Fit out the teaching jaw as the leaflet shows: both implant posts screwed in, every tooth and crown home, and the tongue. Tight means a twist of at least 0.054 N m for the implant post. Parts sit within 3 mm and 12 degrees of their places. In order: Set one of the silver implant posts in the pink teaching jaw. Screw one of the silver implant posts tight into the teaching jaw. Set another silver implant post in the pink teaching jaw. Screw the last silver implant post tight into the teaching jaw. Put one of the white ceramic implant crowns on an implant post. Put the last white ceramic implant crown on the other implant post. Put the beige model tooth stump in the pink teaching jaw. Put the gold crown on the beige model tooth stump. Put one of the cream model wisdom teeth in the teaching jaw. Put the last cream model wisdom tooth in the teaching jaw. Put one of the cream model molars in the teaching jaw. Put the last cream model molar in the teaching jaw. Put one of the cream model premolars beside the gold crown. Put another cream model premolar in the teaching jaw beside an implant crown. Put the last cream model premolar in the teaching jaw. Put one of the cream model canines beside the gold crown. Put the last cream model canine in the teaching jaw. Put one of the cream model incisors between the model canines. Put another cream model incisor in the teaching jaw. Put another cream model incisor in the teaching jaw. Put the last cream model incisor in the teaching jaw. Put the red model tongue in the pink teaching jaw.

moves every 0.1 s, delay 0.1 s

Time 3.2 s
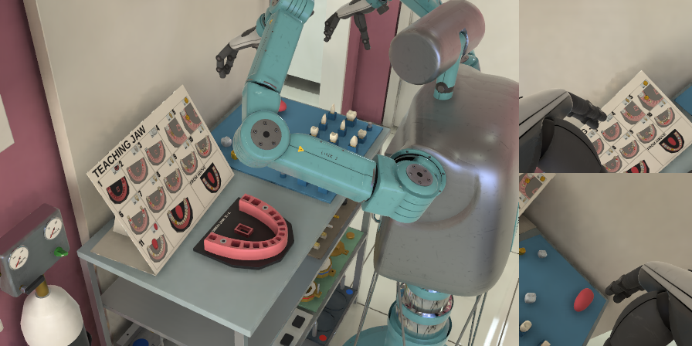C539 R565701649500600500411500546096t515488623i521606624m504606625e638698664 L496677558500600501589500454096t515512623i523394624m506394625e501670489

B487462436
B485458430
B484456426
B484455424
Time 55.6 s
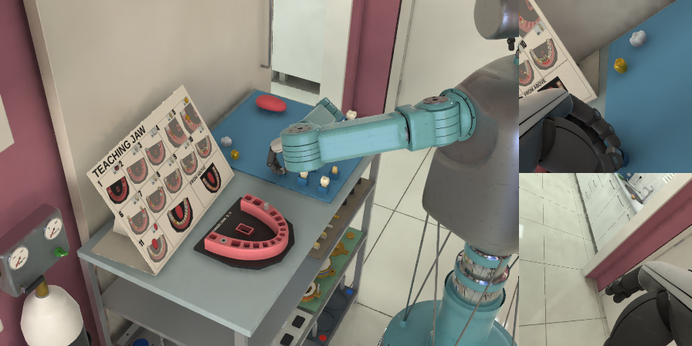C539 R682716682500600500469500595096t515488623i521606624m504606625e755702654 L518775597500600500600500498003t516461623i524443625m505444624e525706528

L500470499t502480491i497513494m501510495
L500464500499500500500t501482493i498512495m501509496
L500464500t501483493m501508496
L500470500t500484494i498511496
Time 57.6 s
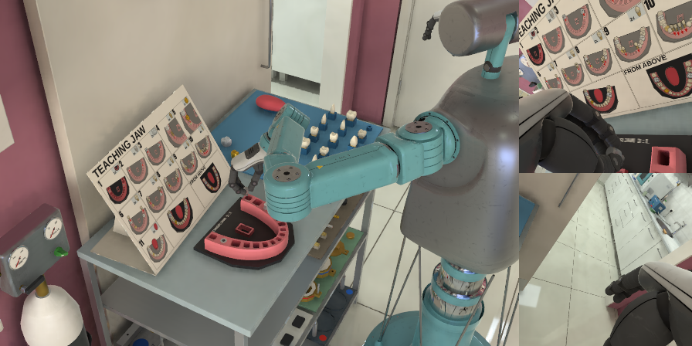C539 R636716672500600500450500586096t515488623i521606624m504606625e712702660 L493755553500600500598500520004t515462623i524443625m505443624e515700485

hold
hold
hold
hold
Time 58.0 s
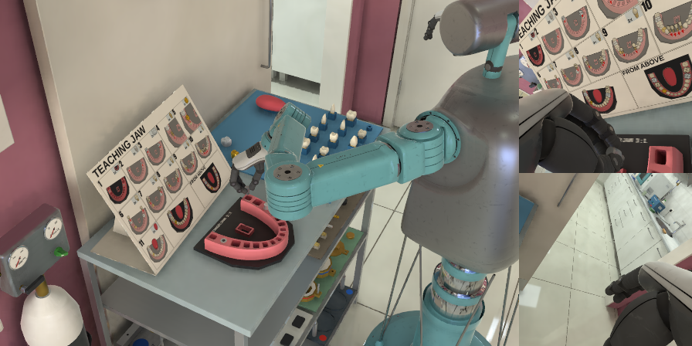C539 R636716672500600500450500587096t515488623i521606624m504606625e713702660 L494755554500600500598500520004t515462623i524443625m505443624e515700486

hold
L497500494500496500500t499486495i498510496
L494500487500491500500
L491500479500486500500
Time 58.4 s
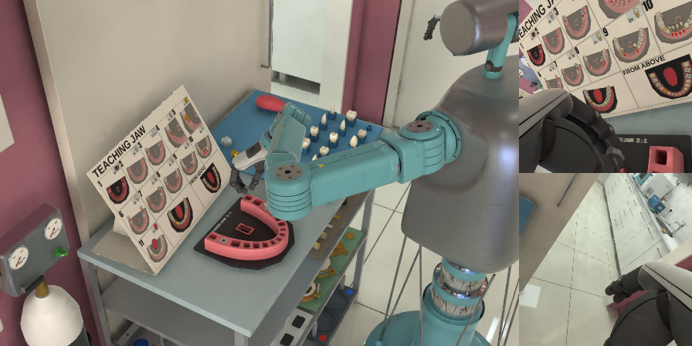C539 R636716672500600500450500586096t515488623i521606624m504606625e713702660 L493755553500600500598500522004t515462623i524443625m505443624e515700485

L489500475500483500500
L488500473500482500500
L488500472500481500500
L488500473500482500500
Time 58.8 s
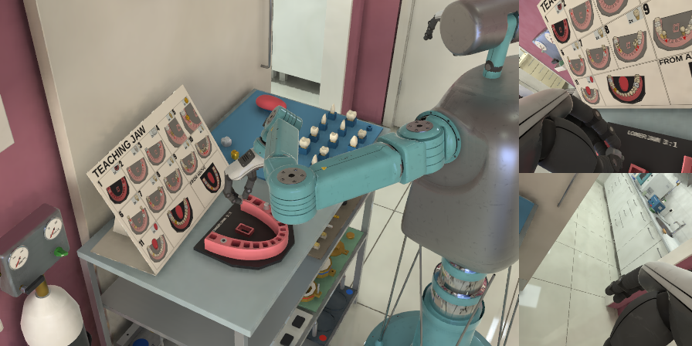C539 R636716672500600500450500586096t515488623i521606624m504606625e713702660 L489755543500600500590500543004t514462623i524443625m505443624e517700481

L489500474499483500500
L490501476499484500500
L490501478500485501500
L490502479500486501500
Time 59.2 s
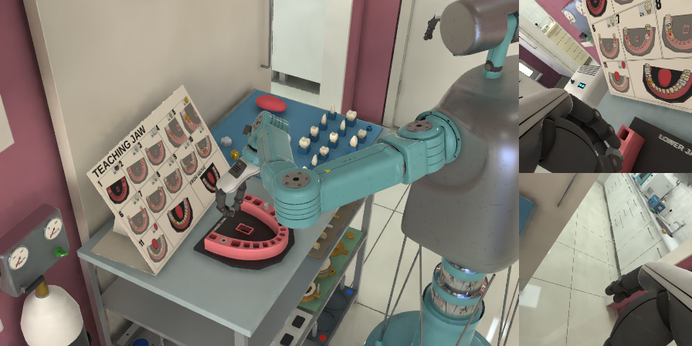C539 R636716672500600500450500586096t515488623i521606624m504606625e713702660 L484755532501600500576500565004t514462623i524443625m505443624e519699478

L491504480500486500500
L492508483500488500500t502486494
L494510487499491500500
L497507493
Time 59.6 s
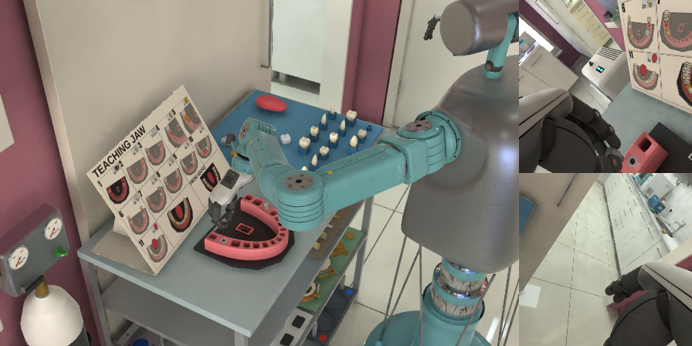C539 R636716672500600500450500586096t515488623i521606624m504606625e713702660 L480757524500600500562500578004t514462623i524443625m505443624e520699476

L499502498500499500500t502484494i498510496m500507497
Lt503482493i498511495m500508496
Lt503481492m500509496
L500501500
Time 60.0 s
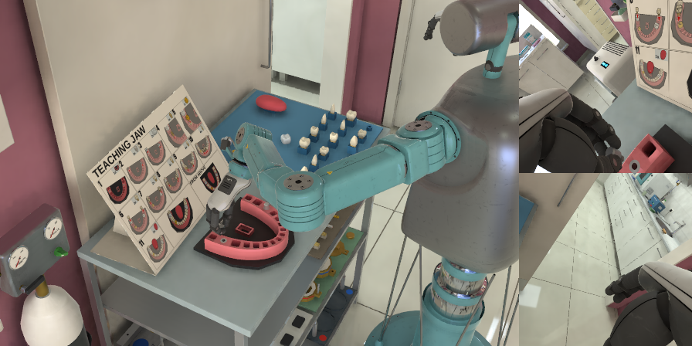C539 R636716672500600500450500586096t515488623i521606624m504606625e713702660 L479759522500600500559500581004t514462623i524444624m505443624e520699476

L500504501t503481493
L501507502
L501511502
L500515500
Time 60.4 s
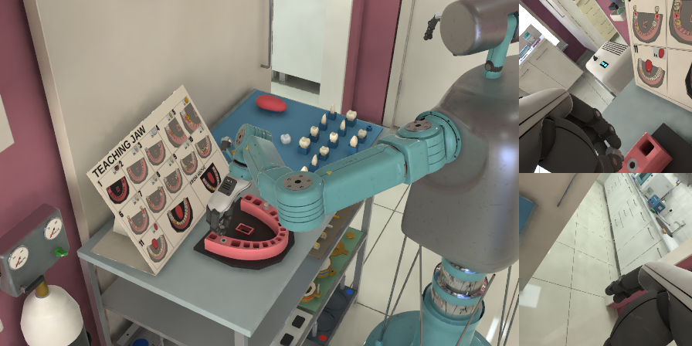C539 R636716672500600500450500586096t515488623i521606624m504606625e713702660 L479760523500600500559500581003t514462623i524444624m506443624e520699477

L500515500t502484494i497510496m500508496
L500512500
L500509500t502485495i498509497m500507497
L500506500500502500500t502486495
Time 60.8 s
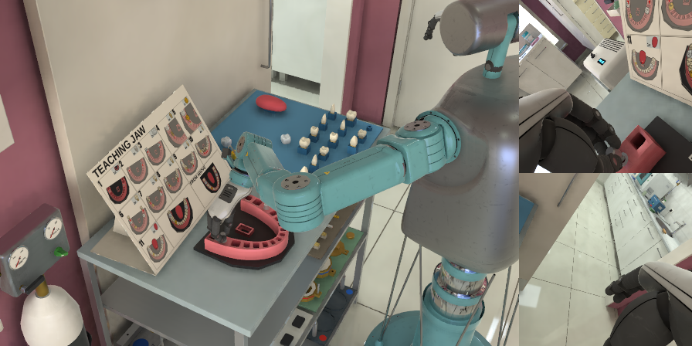C539 R636716672500600500450500586096t515488623i521606624m504606625e713702660 L479766523500600500559500581004t514462623i524443624m506443624e519701477

L500503500500514500500
L500501500501528500500i498507497m500505498
L500502499501541500500t502486495i498506497m500504498
L500502499500551500500
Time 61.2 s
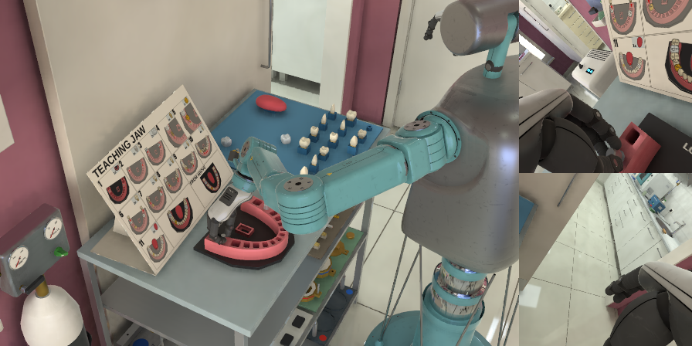C539 R636716672500600500450500586096t515488623i521606624m504606625e713702660 L479767523500600500574500568004t514464624i524445624m506443624e521699474

L500501499500555500500e531483464
L500501499500555500500t503484494i498507497m500505498
L500501499501552500500t503482493i498508497m500506498
L500502499500549500500t503481493i498509497
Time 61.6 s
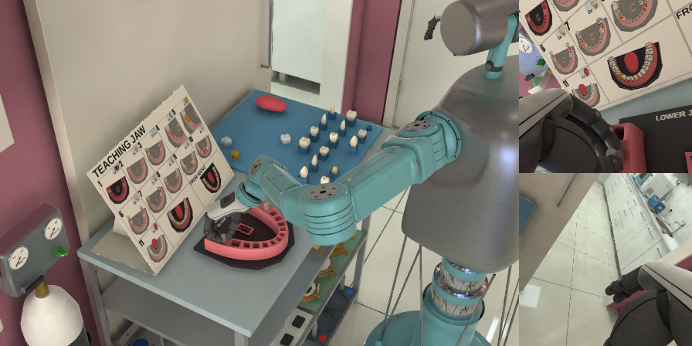C539 R636716672500600500450500586096t515488623i521606624m504606625e713702660 L479768523500600500600500499005t514464624i523444624m506443624e533693460

L500501500500543500500t503481492i498510496m500507497
L500501500501534500500
L499501500501529500500
L499501500500527500500t502482493i498509496
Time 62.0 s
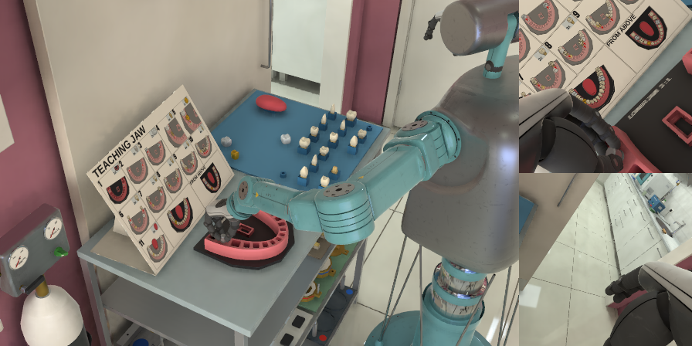C539 R636716672500600500450500586096t515488623i521606624m504606625e713702660 L479768522500600500581500441004t515463623i523444624m506443624e538687456

L499501500500526500500
L499501500500527500500e498512500
L499501500500528500500
L499501500500529500500e492521504
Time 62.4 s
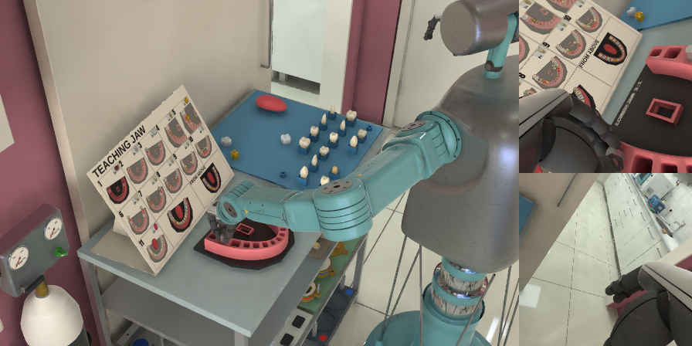C539 R636716672500600500450500586096t515488623i521606624m504606625e713702660 L479768522500600500553500415005t515463623i523444624m506443624e537688457

L499501500500535500500
L499501500500546500500
L499501501500553500500
L499501501500556499500
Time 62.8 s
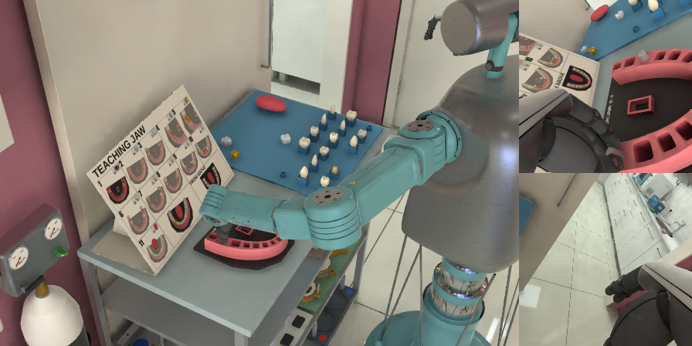C539 R636716672500600500450500586096t515488623i521606624m504606625e713702660 L479768522499600500503500400005t515463623i523443624m506443624e532695461

L499501501500556500500
L499501501500556500500
L499501501499556500500
L500501501499557500500e478504546
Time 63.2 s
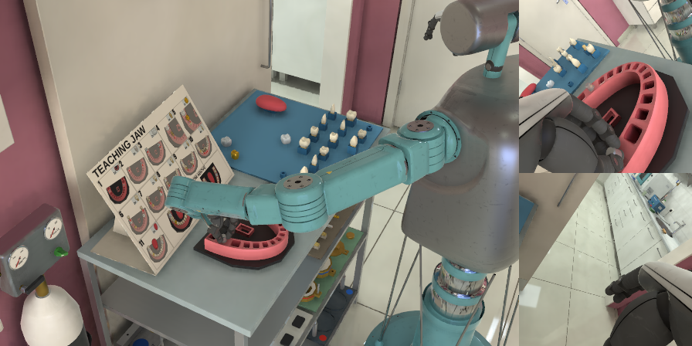C539 R636716672500600500450500586096t515488623i521606624m504606625e713702660 L479768522499600501430500428004t515463623i523443624m506444624e519699478

L500501501499552500500
L500501501499543500500
L500501501499530500500
hold
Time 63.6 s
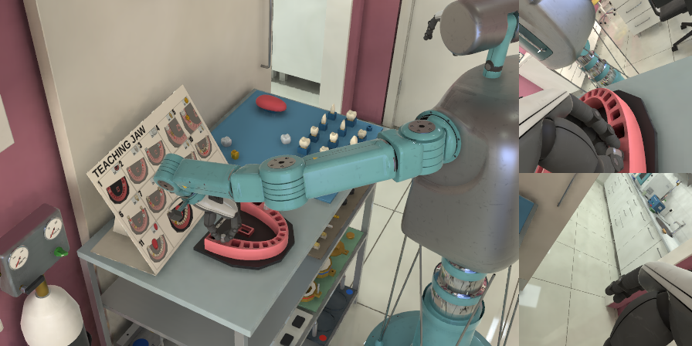C539 R636716672500600500450500586096t515488623i521606624m504606625e713702660 L479768522500600501400500493004t515463623i523444624m506444624e513701493

L500501500499504500500
hold
hold
L501500500500498500500t500490497i499505499m500503499
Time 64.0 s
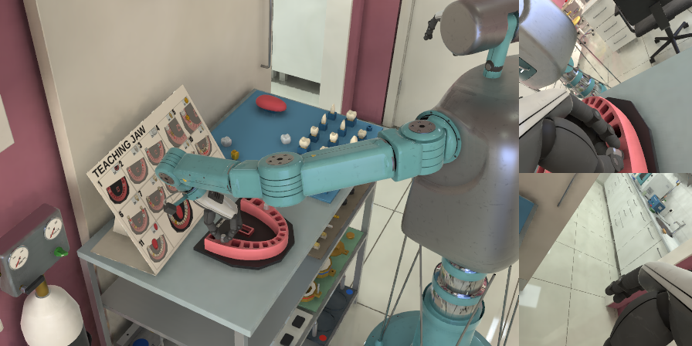C539 R636716672500600500450500586096t515488623i521606624m504606625e713702660 L479768522500600500400500506004t515463623i523444624m506444624e512701495

L502499500500493500500t500501500i500501500m500501500
L502499500500480500500i500499500m500499500
L501499501499466500500t500501500i500498500m500498500
L501500501500455500500i500497500m500497500
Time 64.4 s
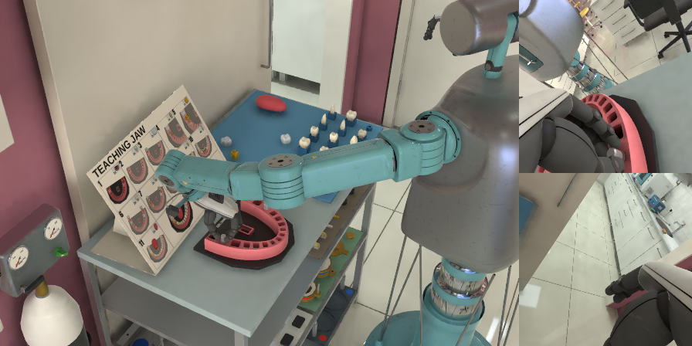C539 R636716672500600500450500586096t515488623i521606624m504606625e713702660 L479768522500600500400500493008t515466624i523443624m506444624e513701493

L500500500500449500500
L500499499500446500500t501499499
L500499499501446500500i500501500
L500499500501446500500
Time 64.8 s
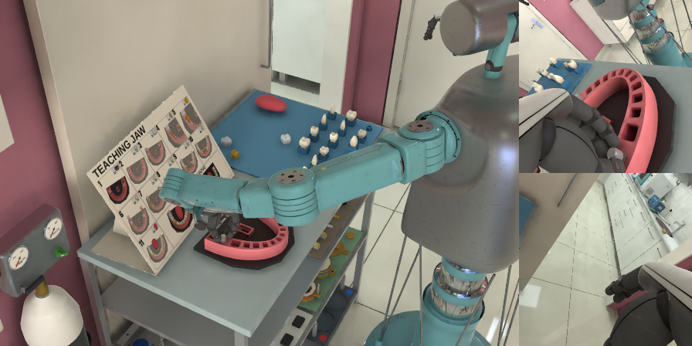C539 R636716672500600500450500586096t515488623i521606624m504606625e713702660 L479768523500600499429499430011t514467624i523440624m506441624e519700478

L500499500501445500500e531490460
L500499500501445500500t501499500
L501500500501447500500
L501499500501457500500
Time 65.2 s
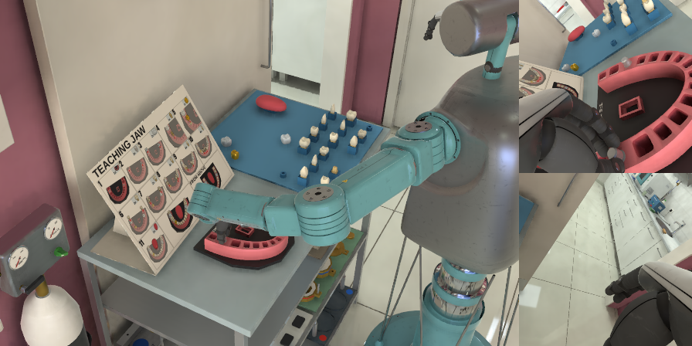C539 R636716672500600500450500586096t515488623i521606624m504606625e712702660 L479768522500600499500499400011t515467623i523441624m506441624e531695462

L500499500501467501500
L499500500500472501500e506479497
L500500501500474500500
L501500501501475500500
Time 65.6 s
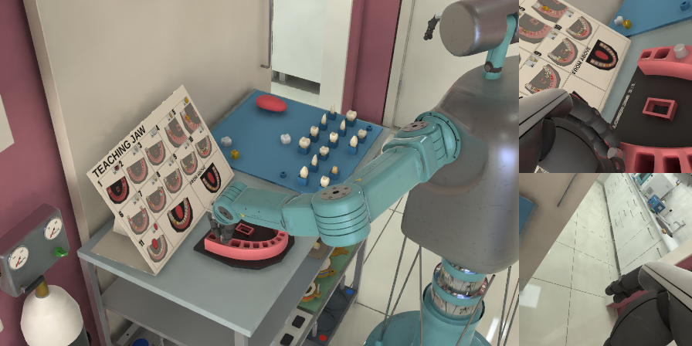C539 R636716672500600500450500586096t515488623i521606624m504606625e712702660 L479768522500600499551499414010t515466624i523441624m506441624e537688457

L500500501501475500500
L500500500500474500500
L499500500500474500500
L499500500500468500500
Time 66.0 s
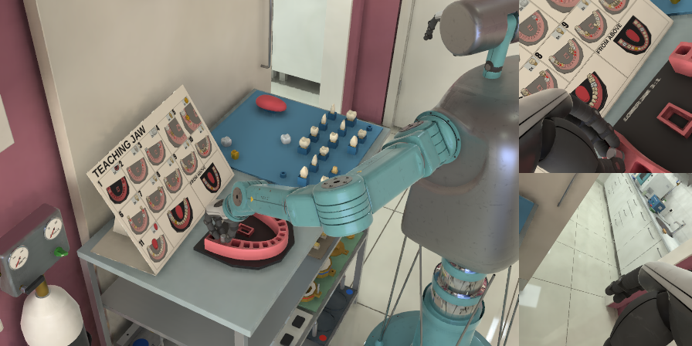C539 R636716672500600500450500586096t515488623i521606624m504606625e712702660 L479768522500600500578499438010t515466624i523441624m506441624e537685457

L499500500500459500500
L499500500500451501500
L499499500500448501500
L499499500500446500500
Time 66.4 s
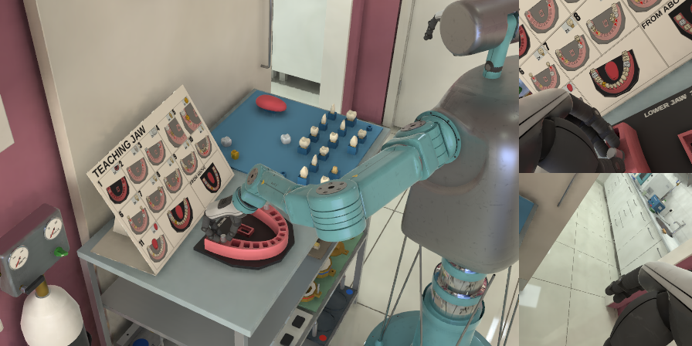C539 R636716672500600500450500586096t515488623i521606624m504606625e712702660 L479768522500600500599500489010t515467624i523441624m506441624e534690459

L500500500500445500500
L500500500499449500500
L500501500499457499500
L501501500499469499500
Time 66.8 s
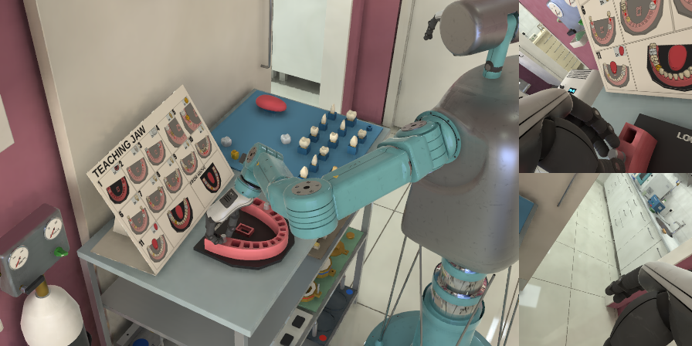C539 R636716672500600500450500587096t515488623i521606624m504606625e712702660 L479767522499600501579500561011t515467624i523441624m506441624e523699471

L501501500499484499500t501497499
hold
L500500500
L499500500500500500500
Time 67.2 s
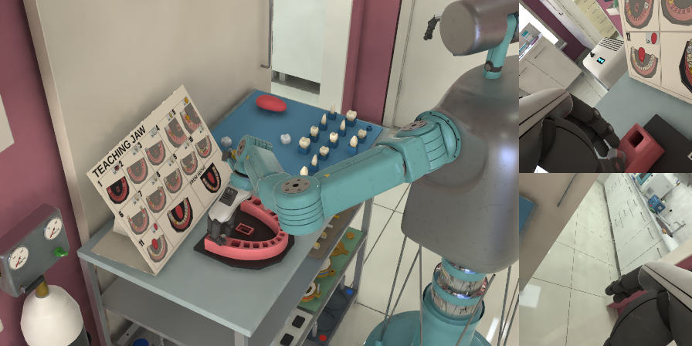C539 R636716672500600500450500586096t515488623i521606624m504606625e712702660 L479767522500600500559500581010t515467623i523441624m506441624e520702477

hold
Lt500502501i500499501m501500501
L500500500500502500500t500499500m501499500
L499500500500503500500t502486496i499505498m500505498
L500500500500506500500t504471488i498514495m499513494
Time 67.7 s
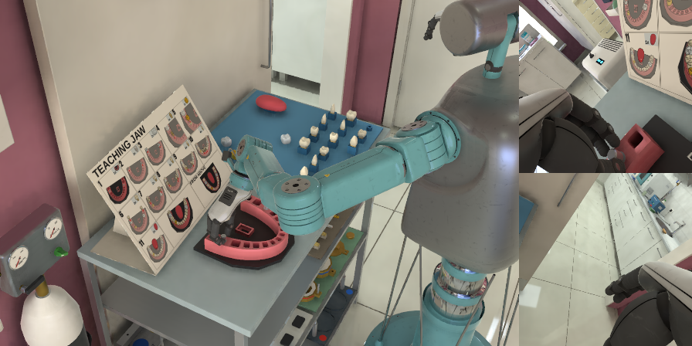C539 R636716672500600500450500586096t515488623i521606624m504606625e712702660 L479767523500600500560500580012t515467624i523441625m507440624e520702477

L500500499500511500500t505462480i497518492m499518491
L499500498500522500500t505465481m499515492
L498500499500534500500t504466482m498516492
L498500500500544500500t504468484i498513494m497514493
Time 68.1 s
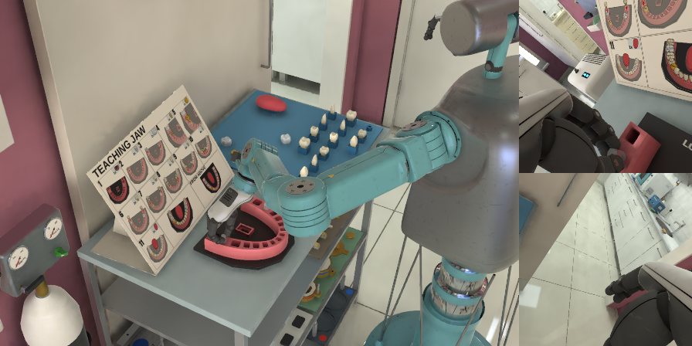C539 R636716672500600500450500586096t515488623i521606624m504606625e712702660 L479767523500600500577500564005t515464623i523445624m508443624e522700474

L498500499501550500500t503471487i498511496m497513494
L498501499501553500500t503475489i498508497m498511495e529478470
L499501499500553500500t503478491i498506498m499509496
L499501499500548500500t502480493i498505498m500507497
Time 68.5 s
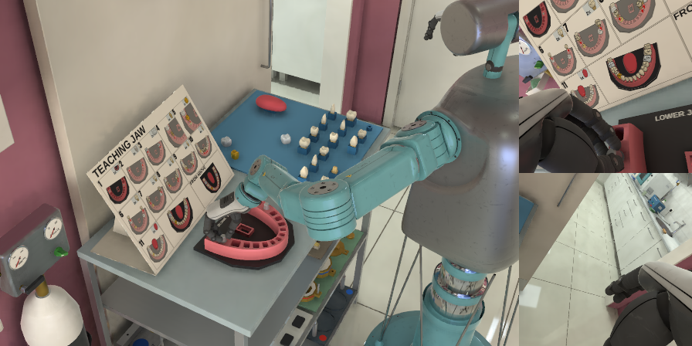C539 R636716672500600500450500586096t515488623i521606624m504606625e713702660 L479767523500600500600500497004t516464623i523445624m506444624e531692462

L499501500501543500500t501482493i499505498m500506497
L499501500501538500500t500483494
L499501500501532500500t500484494m500505498
L498501500500527501500
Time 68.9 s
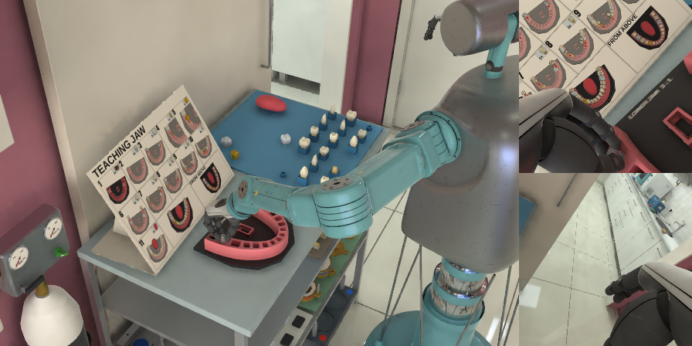C539 R636716672500600500450500586096t515488623i521606624m504606625e713702660 L479767522501600500581499441005t516464623i524444624m506444624e537685457

L498501500500524501500m500506497
L498500500500524500500t500483493
L498501500500526500500e498516499
L498501501501531500500t500482493i498507498m500507497
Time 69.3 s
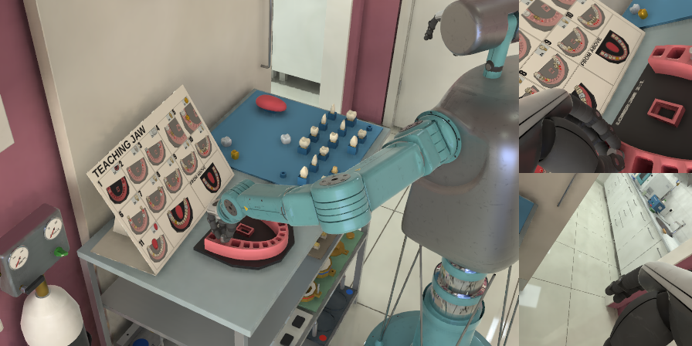C539 R636716672500600500450500586096t515488623i521606624m504606625e713702660 L479767522500600499555499417005t516464623i524444624m506443624e536684458

L499500501501534500500t500481492i498507497m499508496
L499501501501539500500t500480492i498508497
L499501501500546501500
L499500502500552501500
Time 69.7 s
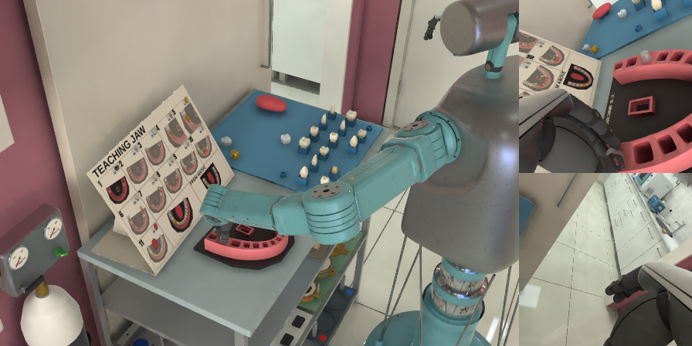C539 R636716672500600500450500586096t515488623i521606624m504606625e712702660 L479768522500600500507500400004t516463623i523444624m505444624e533692460

L499500502500554500500
L499500502500554500500
L500500502500554500500e472513543
L500500502500554500500
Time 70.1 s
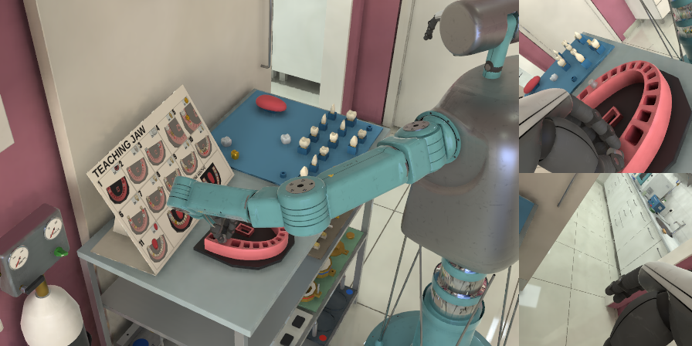C539 R636716672500600500450500586096t515488623i521606624m504606625e712702660 L479768522499600500435500424004t516463623i523444624m505444624e522700473

L500500502500554500500
L500500502500550500500t499481492
L501500502499542500500
L501500501499529500500
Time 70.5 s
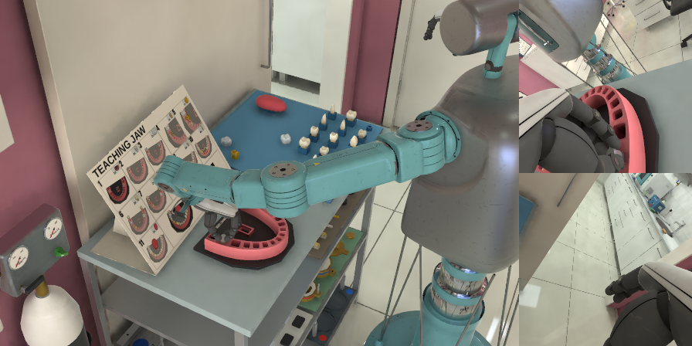C539 R636716672500600500450500586096t515488623i521606624m504606625e713702660 L479768522500600500401500487004t516463623i523444624m505444624e514703490

L501500501500515500500
hold
hold
L501500501500498500500t499485495i499506498m500506498
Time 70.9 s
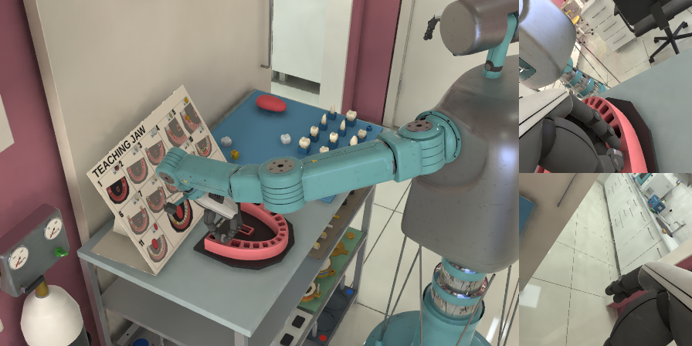C539 R636716672500600500450500586096t515488623i521606624m504606625e713702660 L479768522500600500400500506004t516463623i523444624m505444624e513704494

L502500501500493500500t499495498i500502499m500502499
L502500501500480500500t500501500i500499500m500499500e503495490
L501500501500466500500t500501500i500498500m500498500
L500500501501455500500t501501500i500497500m500498500
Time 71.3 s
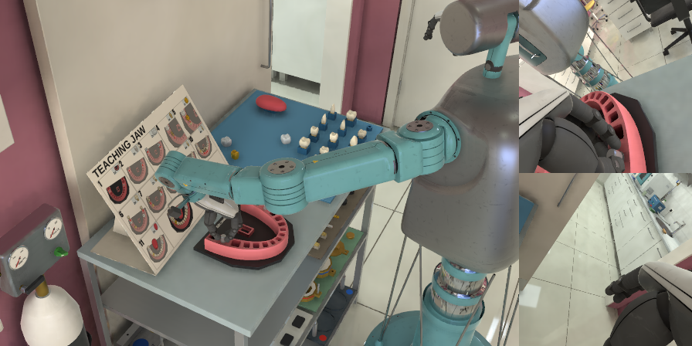C539 R636716672500600500450500586096t515488623i521606624m504606625e713702660 L479768522499600500401499486008t515466624i523444624m505443624e513703492

L500500500501449500500m500498500
L500500500501446499500m500499500
L500499500501446499500
L500499500501446500500t500499499
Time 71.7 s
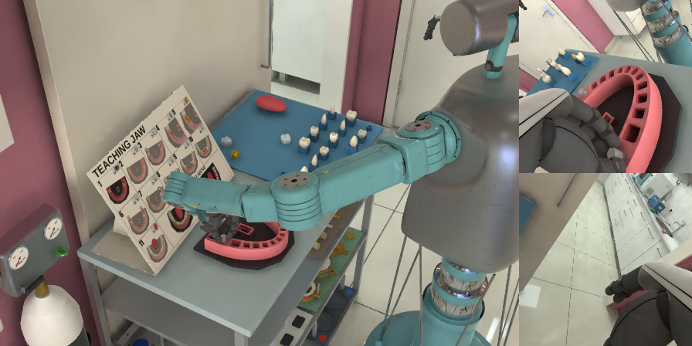C539 R636716672500600500450500586096t515488623i521606624m504606625e713702660 L479768523500600499436500423011t516467624i523441624m505441624e519700478

L500500500501446500500
L501500500501446500500e530486466
L500500500500448500500
L500499500501457501500
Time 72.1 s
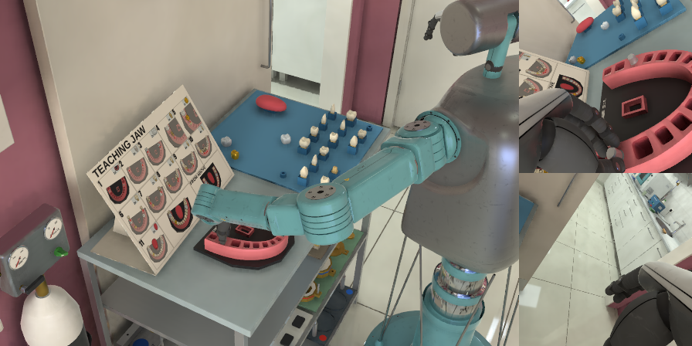C539 R636716672500600500450500586096t515488623i521606624m504606625e713702660 L479768522501600499509499400010t516467623i523441624m505441624e530694462

L500499500501467501500
L500499500501472500500
L500500501500473500500
L500500501500473500500
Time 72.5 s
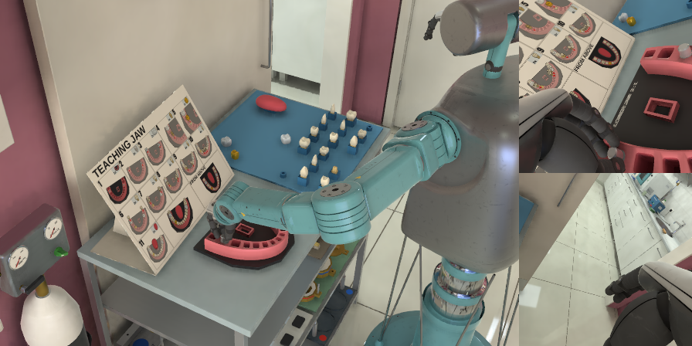C539 R636716672500600500450500586096t515488623i521606624m504606625e713702660 L479768522500600500555500416010t516467623i524441624m505441624e537689457

L501500501501474500500e500489502
L500499501501475500500
L500500500500475500500t501499500
L499500499500468500500
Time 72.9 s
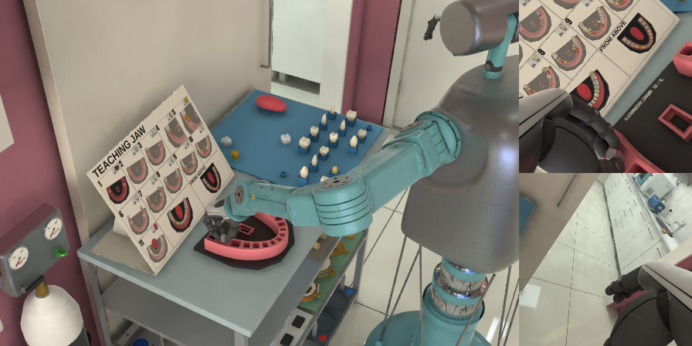C539 R636716672500600500450500586096t515488623i521606624m504606625e712702660 L479768523500600500581500442011t516467623i523441624m505441624e537685457

L499500499500458500500
L499500500500451501500
L499499500500448501500
L499499500500446500500t499500500
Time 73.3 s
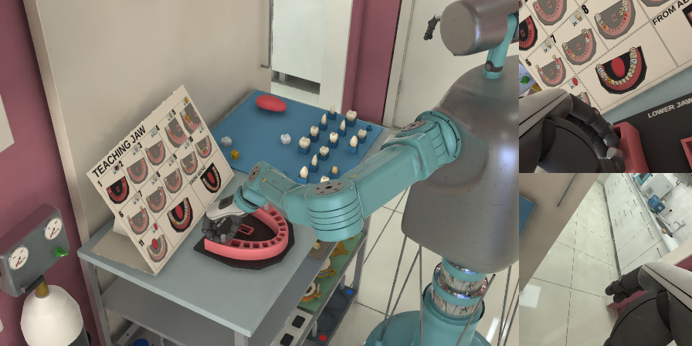C539 R636716672500600500450500586096t515488623i521606624m504606625e712702660 L479768522500600501600500499010t516466623i523441624m505441624e534690459

L499500500499445499500
L500501500499449499500t500499500
L500501500499457500500
L501500500499469500500
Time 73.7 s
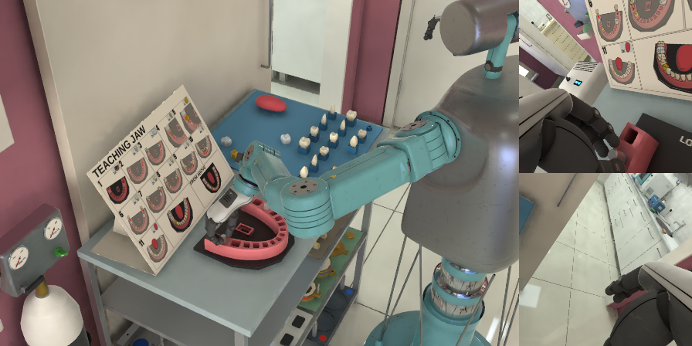C539 R636716672500600500450500586096t515488623i521606624m504606625e712702660 L479768522500600501574500567012t515468623i523441624m505441624e523699471

L501500500499484499500
L500501500t502497500
hold
hold
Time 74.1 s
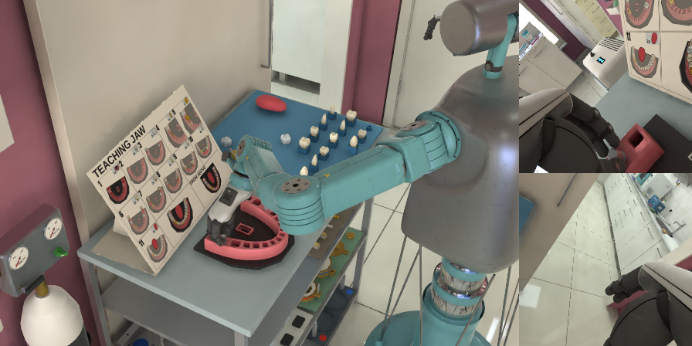C539 R636716672500600500450500586096t515488623i521606624m504606625e712702660 L479768522500600500559500581011t515467624i523441624m505441624e520702477

L499500500500502500500t500502500i500502501m501502501
L499500500500504500500
L500501500500507500500t500501500i500500501m501499501
L500501500500511500500t501489498i499502499m500502499
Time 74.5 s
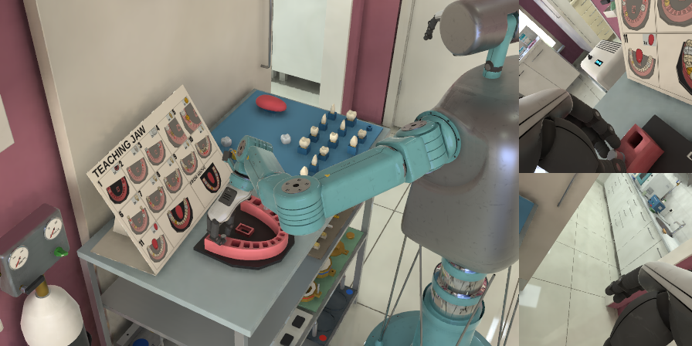C539 R636716672500600500450500586096t515488623i521606624m504606625e712702660 L479767522500600500562500579011t515469624i524442625m506442625e520702477

L500500500500523500500t502476492i498508496m499508496
L499500500500535500500t504466484i498514493m499514492
L499500498500545500500
L499499498500550500500t503470485i498511495
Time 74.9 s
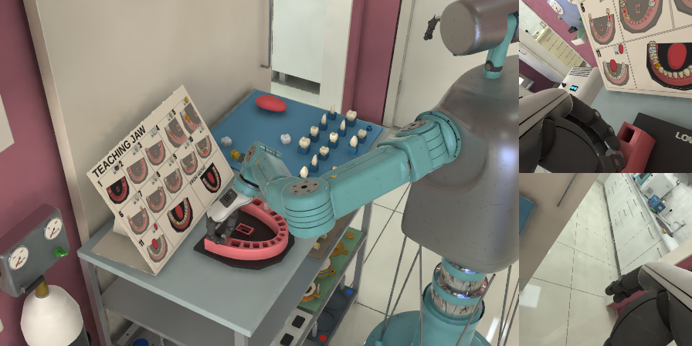C539 R636716672500600500450500586096t515488623i521606624m504606625e713702660 L479768523500600500587500549004t517463623i523445623m506444624e523699471

L498499499501553500500t501471487m499512494e528478472
L498499499501552500500t500473487i497509496
L498499499501547501500t499475489i498509497m500510495
L498500499500542501500t498478490i499508497m501509496
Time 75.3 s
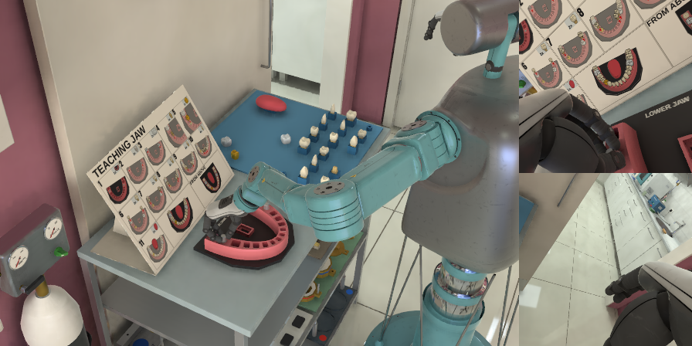C539 R636716672500600500450500586096t515488623i521606624m504606625e713702660 L479768523501600500597499477003t518462623i523445624m504445623e534690459

L498500499500538500500t497480491i499508497m501507496
L498500500501531500500t497481493i499507498m501507497
L498500500501526500500t496483494m501507497
L498499500500524501500i499506498m500506497
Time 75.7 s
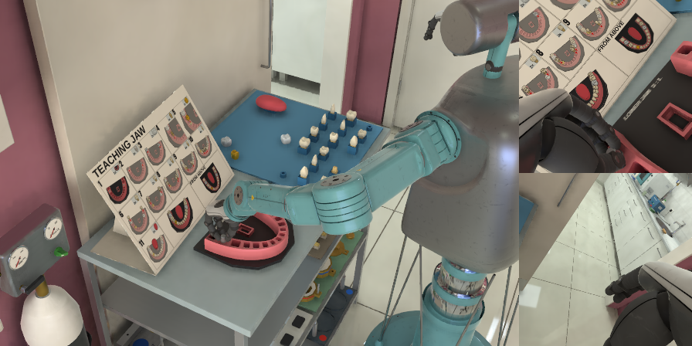C539 R636716672500600500450500586096t515488623i521606624m504606625e713702660 L479768522501600500574499433004t518463623i524444624m506444624e537684458

L498500500500524501500t496485494i498505498m500505497
L498500500500526500500t496487495i499504499m500505498e498520498
L498500501501531500500
L498500501501534500500i499505498m500506497
